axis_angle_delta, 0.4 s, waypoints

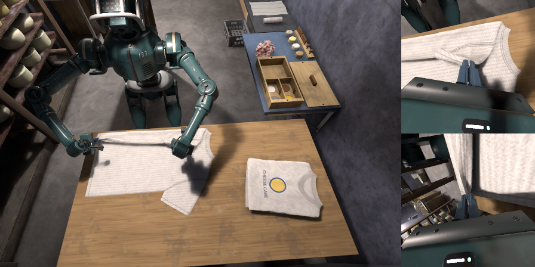R 356 -289 55, -67 0 -74, 74 0 -67, 4. L 460 216 115, -59 0 -81, 33 91 -25, 4. Base. Camera 983 295 1060, -52 2 -85, 7 100 -3

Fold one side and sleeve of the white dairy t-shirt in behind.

right position: 0.7 0.0 -1.2; rotation: 0.02 1.00 0.00 2.4; gripper: 0.6
left position: 2.1 -0.1 -3.0; rotation: 0.43 -0.63 0.65 6.6; gripper: 0.5
